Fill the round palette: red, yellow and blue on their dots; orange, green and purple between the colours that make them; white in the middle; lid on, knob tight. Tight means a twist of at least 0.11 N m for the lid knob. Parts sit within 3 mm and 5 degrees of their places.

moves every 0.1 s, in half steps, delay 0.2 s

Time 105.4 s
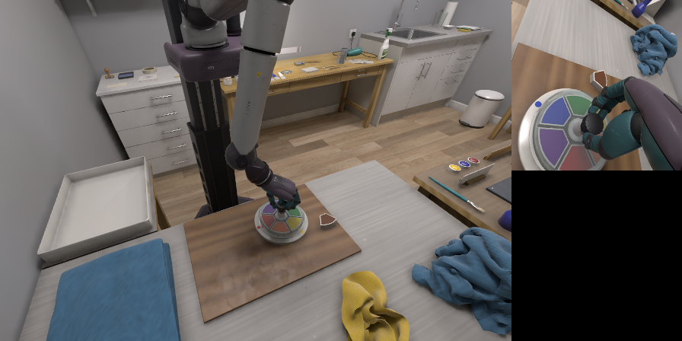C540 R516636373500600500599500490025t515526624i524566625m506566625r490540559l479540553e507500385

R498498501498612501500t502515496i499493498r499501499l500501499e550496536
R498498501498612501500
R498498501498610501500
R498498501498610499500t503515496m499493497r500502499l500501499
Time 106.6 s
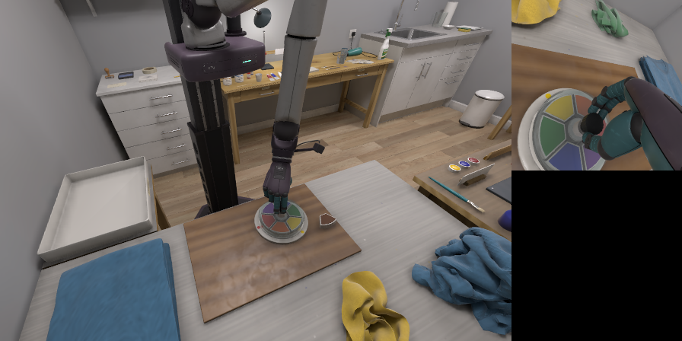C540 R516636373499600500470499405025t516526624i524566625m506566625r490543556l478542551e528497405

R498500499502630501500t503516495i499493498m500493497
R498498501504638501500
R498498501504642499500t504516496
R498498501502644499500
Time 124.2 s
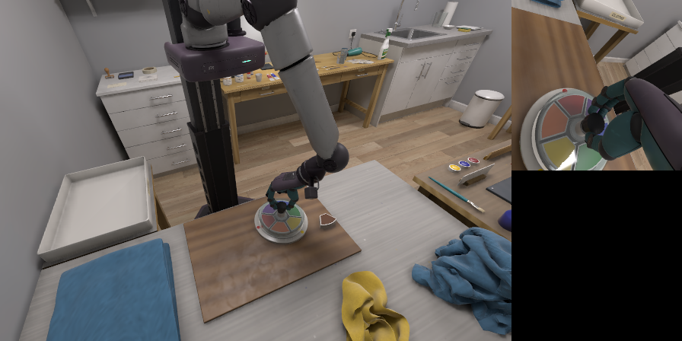C540 R516637372500600500407500537025t512528624i524566625m507568625r490543556l478541551e506508383

R498480501t501488500i500511500m500511500r500499502l500499501
R498460501498496499500t502487500i499511500m500508500r500499504l500499503
R495436503488480497500t502492500i499507500r500497505l501498506
R493420511478460496500r500499506l500500504
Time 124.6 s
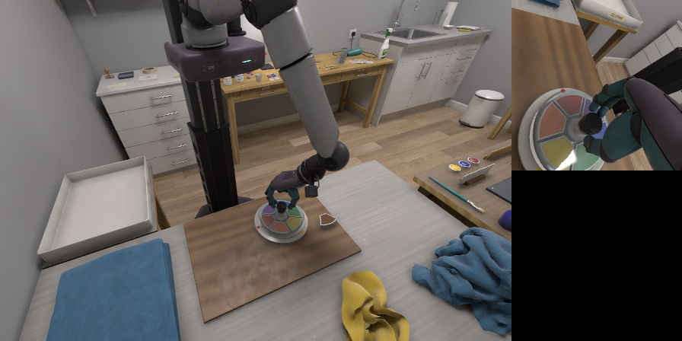C540 R516635373500600500407500537040t513520624i525574625m507576625r490542557l478541551e506507383

R487414519470442496500i500499500l500500502
R482414530466432495500r500501504l500500502
R473422538464428495500r500500502e566386602
R467430547464428495500r500500502
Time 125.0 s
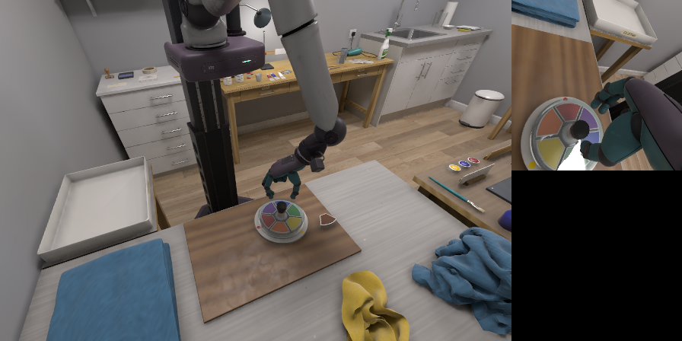C540 R515623374503599489401504515049t514515624i524579625m507578625r490541563l478540556e508493387

R460440558466428495500l500500502
R458448563468432496500r500500501
R461460560474444497500
R469472548480460497500l501500501
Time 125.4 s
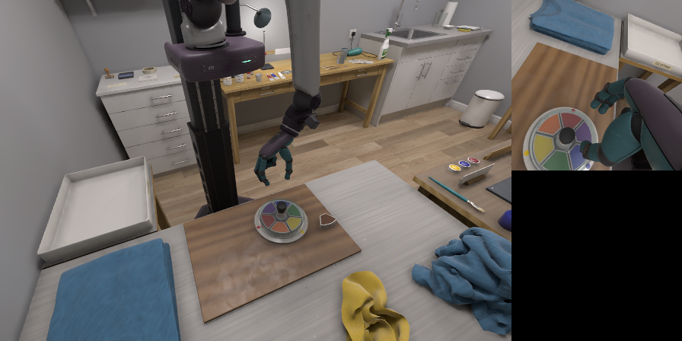C540 R511612380514595472404506474048t514515624i524578625m507578625r490541565l478540558e520477405

R478484529488476497500
hold
hold
hold
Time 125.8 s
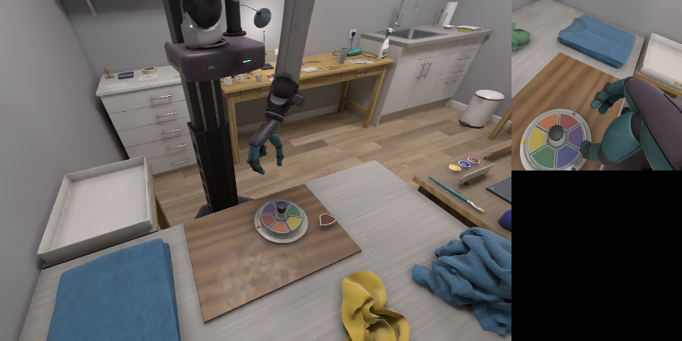C540 R507608387522592466412504453048t514515624i524578625m507578625r490541566l479540559e530474421

hold
hold
hold
hold
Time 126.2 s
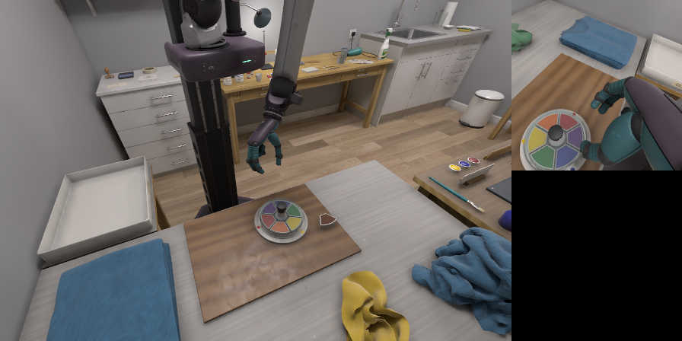C540 R507608387523591466412504452048t514515624i524578625m507578625r490541566l479540559e530474422

hold
hold
hold
hold
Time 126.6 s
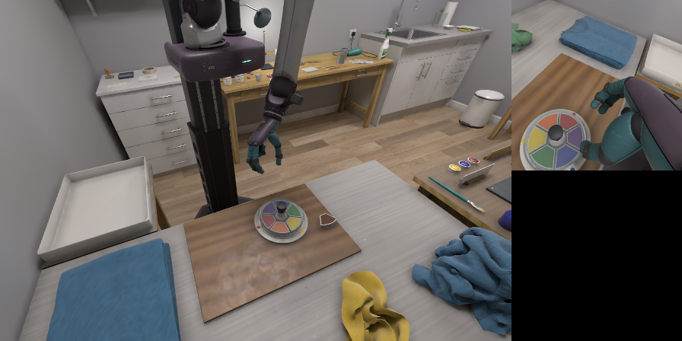C540 R507608387523591466412504452048t514515624i524578625m507578625r490541566l479540559e530474422

hold
hold
hold
hold
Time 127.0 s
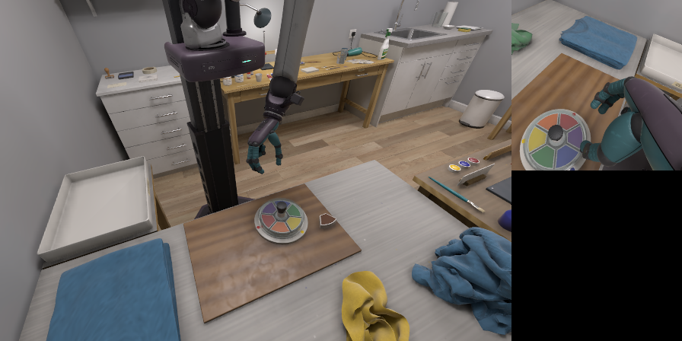C540 R507608387523591466412504452048t514515624i524578625m507578625r490541566l479540559e530474422

done
